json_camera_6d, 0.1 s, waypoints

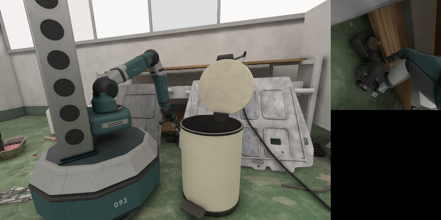R 111 165 1209, 52 85 9, 12 -17 98, 96, tips 15 -12 123, 21 106 124, 4 106 125. Camera 555, -6 -97 -23
{"arm": {"position": [0.111, 0.165, 1.209], "rotation": [-0.848, 0.494, 0.195, 0.123, -0.175, 0.977], "gripper": 0.096, "thumb": [0.015, -0.012, 0.123], "index": [0.021, 0.106, 0.124], "middle": [0.004, 0.106, 0.125]}}

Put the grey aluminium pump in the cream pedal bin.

{"arm": {"position": [0.121, 0.182, 1.211], "rotation": [-0.850, 0.501, 0.163, 0.087, -0.173, 0.981], "gripper": 0.096, "thumb": [0.015, -0.012, 0.123], "index": [0.021, 0.106, 0.124], "middle": [0.004, 0.106, 0.125]}}
